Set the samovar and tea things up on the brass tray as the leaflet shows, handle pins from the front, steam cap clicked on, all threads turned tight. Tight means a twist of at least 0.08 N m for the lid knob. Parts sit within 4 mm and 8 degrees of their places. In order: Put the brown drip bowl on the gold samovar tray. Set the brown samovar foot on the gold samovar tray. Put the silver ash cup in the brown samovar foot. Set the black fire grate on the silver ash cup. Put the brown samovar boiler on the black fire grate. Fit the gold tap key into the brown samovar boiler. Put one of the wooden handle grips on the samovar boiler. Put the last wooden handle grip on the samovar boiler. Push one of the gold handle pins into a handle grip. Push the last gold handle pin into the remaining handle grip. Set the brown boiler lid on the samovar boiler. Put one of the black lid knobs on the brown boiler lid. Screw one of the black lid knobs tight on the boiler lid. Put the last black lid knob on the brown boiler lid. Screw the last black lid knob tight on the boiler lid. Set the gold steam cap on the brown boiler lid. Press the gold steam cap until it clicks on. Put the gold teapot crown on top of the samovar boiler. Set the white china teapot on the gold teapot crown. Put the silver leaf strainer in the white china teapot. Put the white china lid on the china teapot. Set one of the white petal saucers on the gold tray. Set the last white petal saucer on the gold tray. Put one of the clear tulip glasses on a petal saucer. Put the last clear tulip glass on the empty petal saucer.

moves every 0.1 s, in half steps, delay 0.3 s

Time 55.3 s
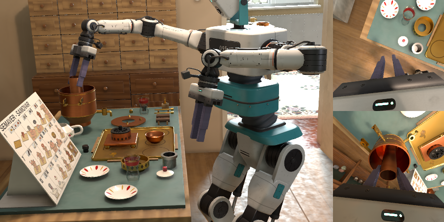C516 R395611744471592472570500429056e476558805 L517631608478597487451500587027e603565591

R569460439
R567462440
R569462439
R573464435e500472479
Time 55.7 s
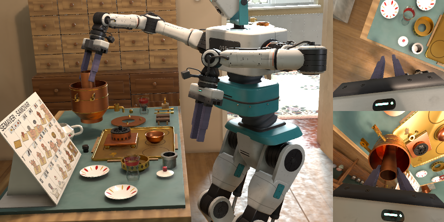C516 R410603731471591472570500429056e478554807 L517631607478597487451500587027e603565591

R575470433e500468473
R573478437500500500500e500468470
R567488443
R561494445
